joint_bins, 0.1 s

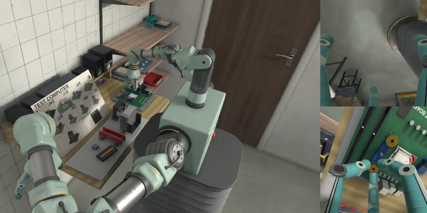R joints 94 55 -122 58 -94 79 67, 532 -536 52, -1 0 -100, 2 100 0, 13, tips 0 -15 146, 13 7 146, -13 7 146. L joints 140 81 -115 119 -123 138 -85, 329 427 308, 0 0 -100, 30 -95 0, 142, tips 0 82 147, 71 -41 147, -71 -41 147. Torso joints 369. Base. Camera -89 765 1011, 24 -76 -60, -92 -38 12

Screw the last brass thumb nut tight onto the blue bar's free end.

128 129 129 130 126 128 171 1 128 128 128 128 128 128 128 128 128 128 128 128 128 128 128 128 255 128 128 128 128 128 128 128 128 128 128 128 128 128
